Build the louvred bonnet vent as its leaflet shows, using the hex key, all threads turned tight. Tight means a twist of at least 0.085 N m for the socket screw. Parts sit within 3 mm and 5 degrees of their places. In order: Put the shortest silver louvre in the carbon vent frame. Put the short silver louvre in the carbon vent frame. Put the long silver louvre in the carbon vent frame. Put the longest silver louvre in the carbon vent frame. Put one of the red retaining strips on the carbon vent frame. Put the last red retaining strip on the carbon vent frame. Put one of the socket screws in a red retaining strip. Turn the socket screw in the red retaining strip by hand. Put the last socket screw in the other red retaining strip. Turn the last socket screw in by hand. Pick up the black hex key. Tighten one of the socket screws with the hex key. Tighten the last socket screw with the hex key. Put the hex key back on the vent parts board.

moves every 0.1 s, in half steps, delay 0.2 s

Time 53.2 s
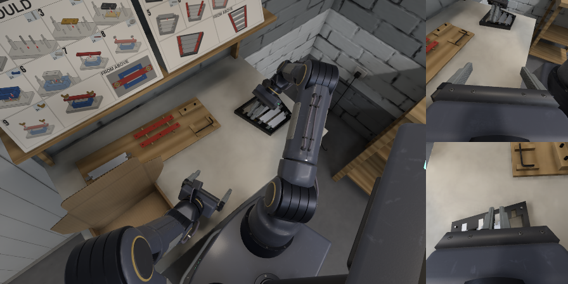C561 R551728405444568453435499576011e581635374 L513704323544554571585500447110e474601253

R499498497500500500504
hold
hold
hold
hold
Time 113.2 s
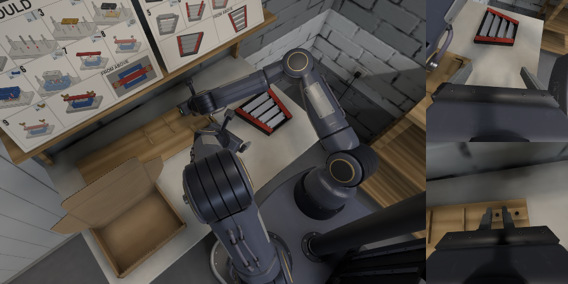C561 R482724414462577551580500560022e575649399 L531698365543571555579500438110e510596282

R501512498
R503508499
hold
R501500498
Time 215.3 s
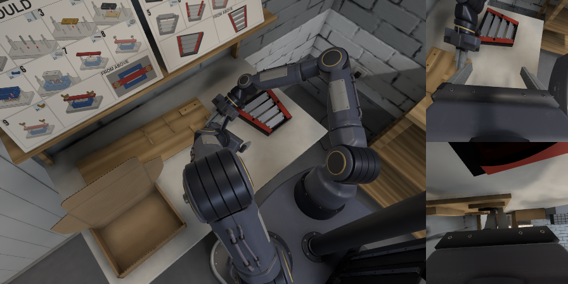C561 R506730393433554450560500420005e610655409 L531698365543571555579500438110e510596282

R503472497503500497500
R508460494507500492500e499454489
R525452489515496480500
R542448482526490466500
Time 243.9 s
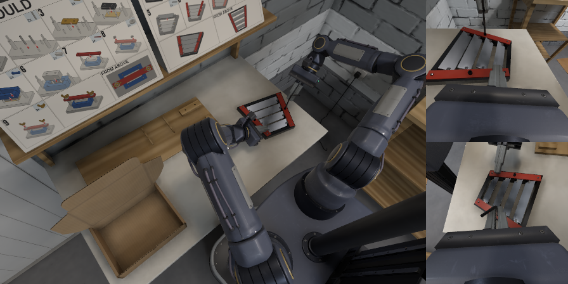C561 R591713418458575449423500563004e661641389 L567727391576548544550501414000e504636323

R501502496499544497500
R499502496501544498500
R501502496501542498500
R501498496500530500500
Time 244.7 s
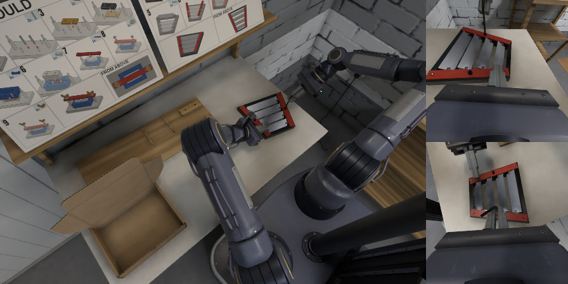C561 R591714418439575476463500593004e668632377 L567727391576548544550501414000e504636323

hold
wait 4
R499498497501524498500
R499498497500546500500
R501498496500556500500
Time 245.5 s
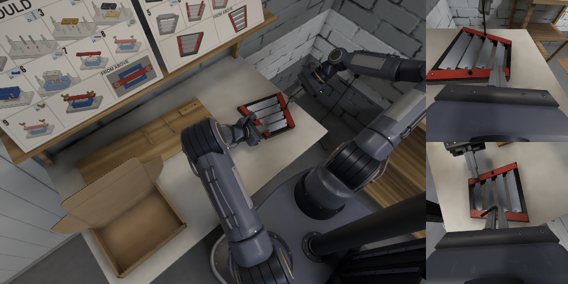C561 R591714418436575483474500597004e669631375 L567727391576548544550501414000e504636323

R501498496498552499500
R501498498500540500500
R501498498500524500500
R501498498501512498500
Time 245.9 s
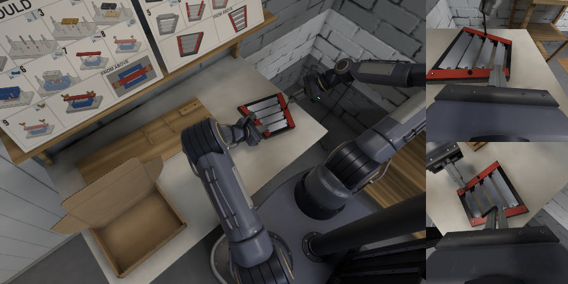C561 R591714418434575504506500600004e670624367 L567727391576548544550501414000e504636323

R499498497501506498500
hold
hold
R501498498
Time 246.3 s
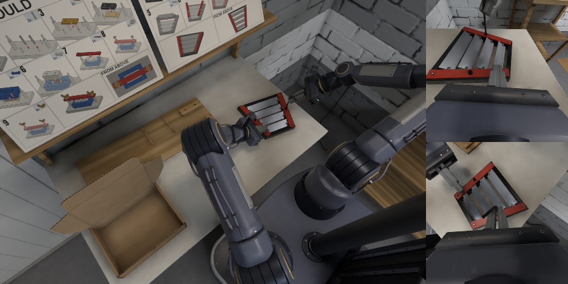C561 R591714418434575506509500600004e669622366 L567727391576548544550501414000e504636323

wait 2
R499498497500522500500
R499498497501540498500
R501498498501536498500
R501498498501522498500
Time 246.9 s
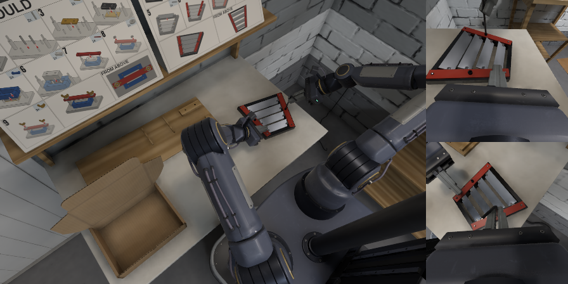C561 R591714418436575517526501597004e668619364 L567727391576548544550501414000e504636323

R500498500501512498500
hold
hold
hold
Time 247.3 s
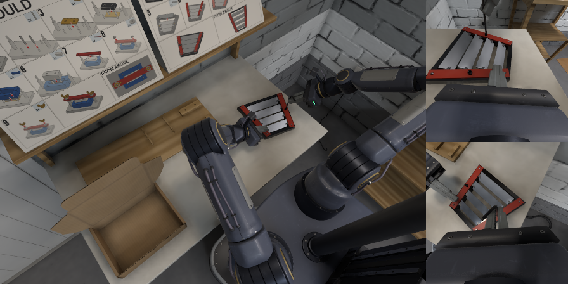C561 R591714418438575520532501595004e667617363 L567727391576548544550501414000e504636323

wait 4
R501498498502510501500
R501498498502516501500
hold
R501498498501502498500
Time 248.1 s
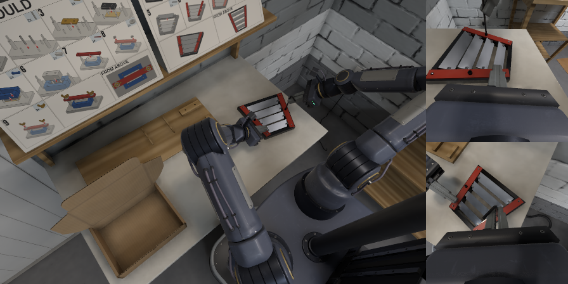C561 R591714418438575524536501593004e667617362 L567727391576548544550501414000e504636323

R500498500501478498500
R500498500501456498500
R503498499501462498500
R503496499503482499500
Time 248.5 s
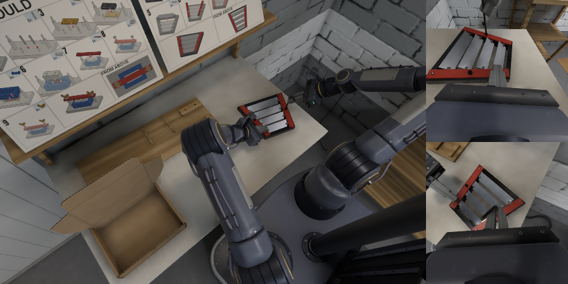C561 R591714418435575511518501598004e668620364 L567727391576548544550501414000e504636323

R501494498503492499500
R501494498502494501500
R501492498
R501490498502502501500
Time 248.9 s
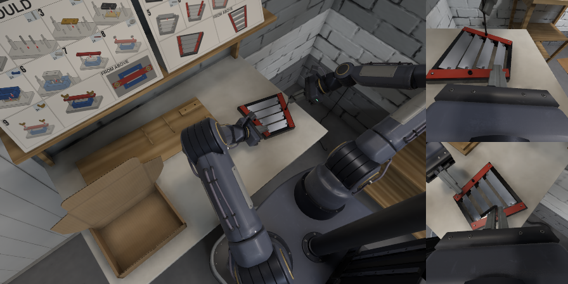C561 R591713418435575507512501599004e669621365 L567727391576548544550501414000e504636323

R499490497
R499492497
R501494498
hold
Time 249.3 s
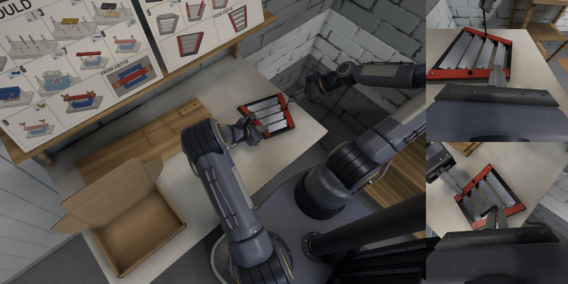C561 R591712418435575508513500599004e668620364 L567727391576548544550501414000e504636323

hold
hold
R499494497 L499502496
R497490497499502497500 L499496496
R487486489496512492500 L495480490497498501500
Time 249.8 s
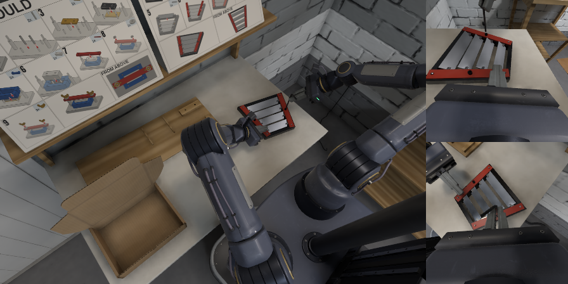C561 R591711418435575509513500599004e668620364 L567727391576548544550500414000e504636323

R475486481494524485500 L490464486497496503500
R468492477494530481500 L483460482497494503500
R468498477494530481500e425442499 L481468481497494503500
R469502479494530481500e426452501 L479474481496494505500
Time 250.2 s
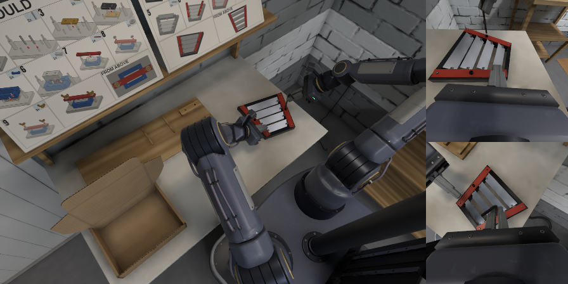C561 R586710415445582515530502596004e658609363 L564721388573550546553499415000e504629319

R471502478492532480500e422456500 L481474481498494506500
R469500477491530482500e425464499 L482474479498492506500
R468500475491532482500e432472501 L480474479496492505500
R468500475488532484500e448484506 L480474479497492503500
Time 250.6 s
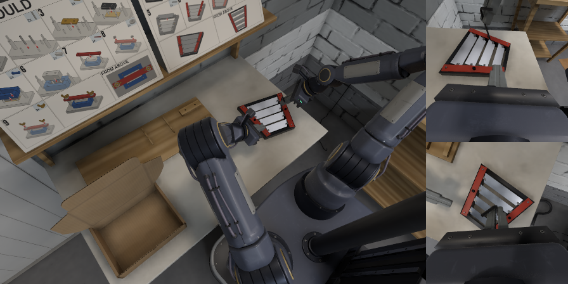C561 R580710411459589520548502588004e642600362 L561717385569554548557500418000e503622313

R468500475488532484500e456492513 L480476479497494503500
R468500477488532484500 L480476479496492505500
R459502470483540482500 L473470474496490507500
R443506454474554477500 L462462462493486508500
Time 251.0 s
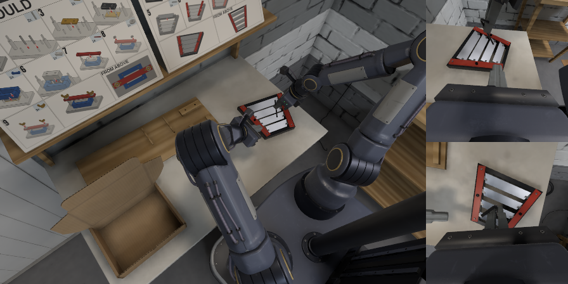C561 R574711407475595520566501575004e632598364 L556712381565557550562500421000e504615307

R429508446466566474500 L452460455492484510500
R420512441459572476500 L443462448491484510500
R414514441455576483500 L441464443491482510500
R409516451453576489500 L441466443491482510500
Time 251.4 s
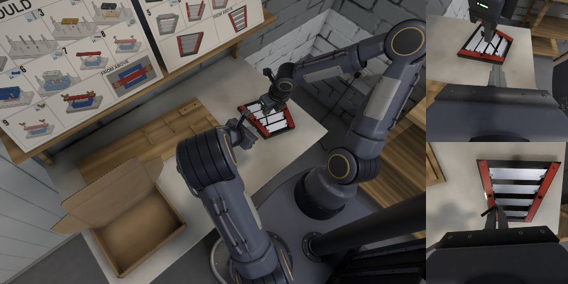C561 R558713395500600499595500532004e618603377 L545703371554565554571500430000e506604294

R403516468451574497500 L449472450491484508500
R399520488450574505500e456574565 L464482463494490506500
R394520501452574512500e472576560 L478490478494494504500
R393520507456574517500e483574553 L491494489
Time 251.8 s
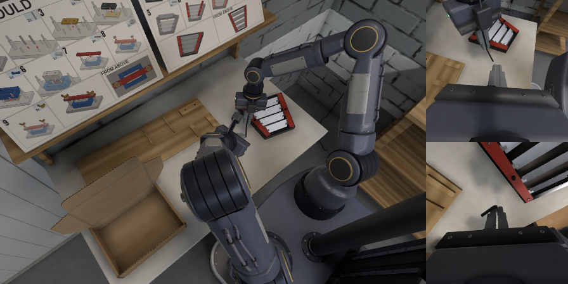C561 R540717389495595469599500485004e604615390 L536698362545570556578500437000e510596281

R387518510459574522500e493572548
R393518513464570528500
R407520516470562528500
R431526513479548520500
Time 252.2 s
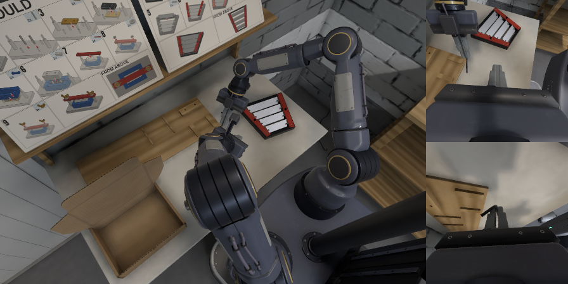C561 R517721391462579452578499438004e601630400 L534697361544571555578500438000e511595279

R457530509487532513500 L501500498
R482528505496514507500
R497522501501504504500
R502514501
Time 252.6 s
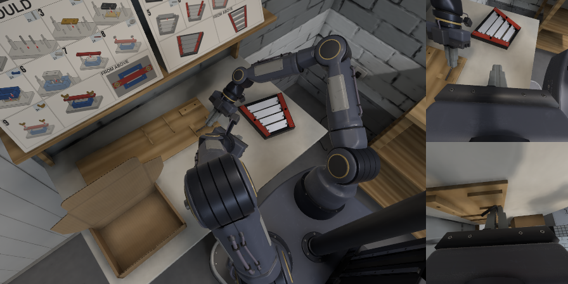C561 R506727393444569455561498421004e601640404 L534697361544571555578500438000e511595279

hold
R501500498
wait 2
R501498498500500500516
hold
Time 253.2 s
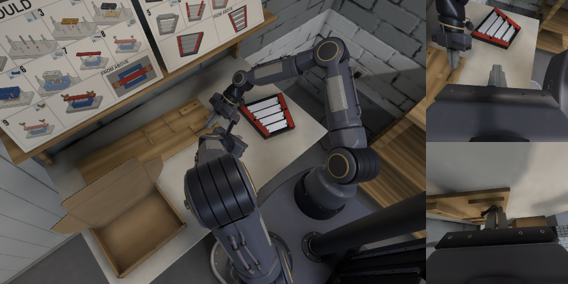C561 R506729393443569455560499420004e601642405 L534697361544571555578500438000e511595279

hold
hold
hold
hold
hold
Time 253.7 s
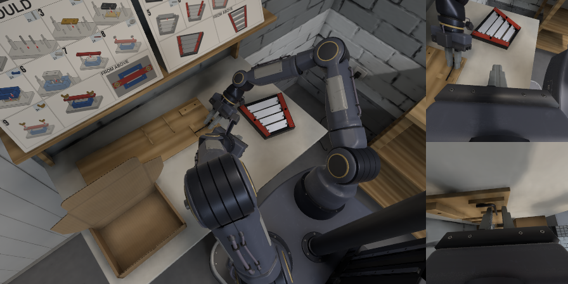C561 R506729393443569455560499420020e601642405 L534697361544571555578500438000e511595279

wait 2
R501494498
R501486498
R501474496
R505460491
R512448483
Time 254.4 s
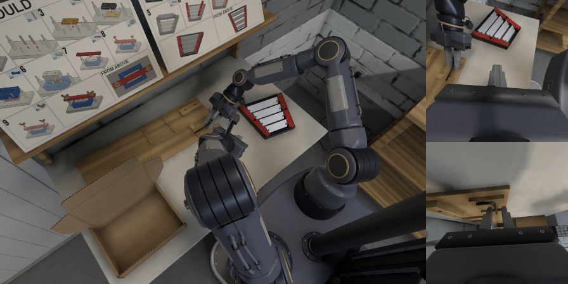C561 R506726393443569455560499420020e602640404 L534697361544571555578500438000e511595279

R519436473
R528430461
R533430452e539444471
R532436454
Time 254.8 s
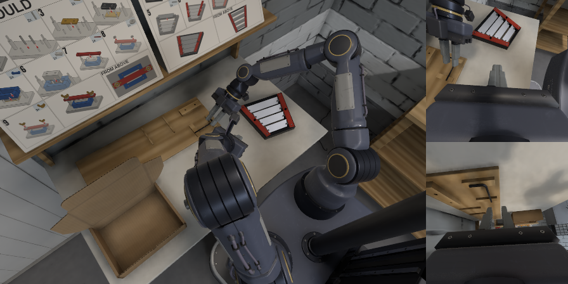C561 R510714388443569456560499420020e607629400 L534697361544571555578500438000e511595279

R530446459
R520462471
R513476481
R505488491
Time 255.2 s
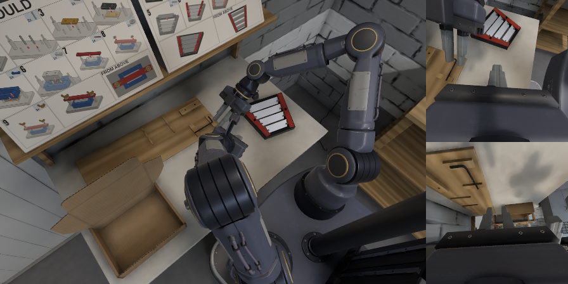C561 R516703380443569456560499420020e614619393 L534697361544571555578500438000e511595279

hold
hold
hold
L501498498502500501540
hold
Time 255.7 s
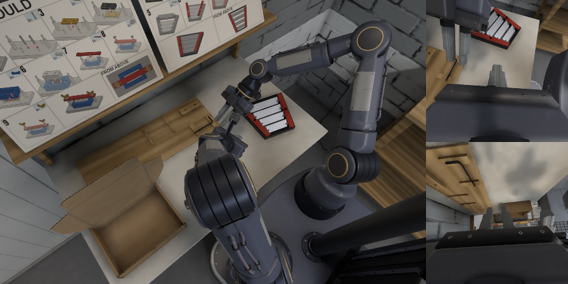C561 R517702379443569455561499420020e615618393 L534697361544571555578500438000e511595279

hold
hold
hold
hold
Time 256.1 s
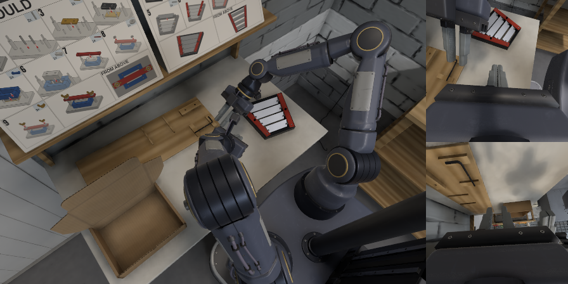C561 R517702379443569455561499420020e615618393 L534697361544571556578500438015e511595279

hold
hold
hold
hold
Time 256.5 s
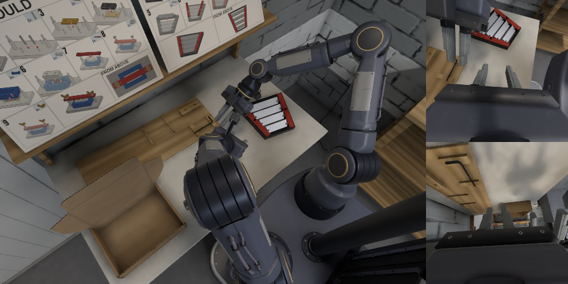C561 R517702379443569455561499420020e615618393 L534697361544571556578500438040e511595279

hold
hold
hold
hold
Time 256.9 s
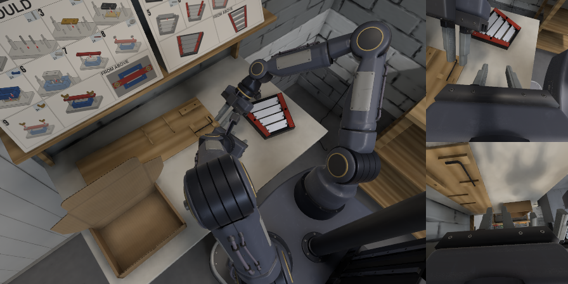C561 R517702379443569455561499420020e615618393 L534697361544571556578500438040e511595279

hold
hold
hold
hold
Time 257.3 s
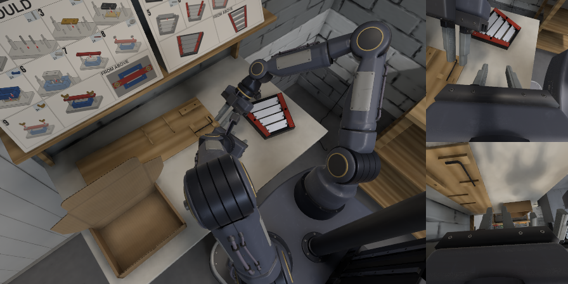C561 R517702379443569455561499420020e615618393 L534697361544571556578500438040e511595279

done
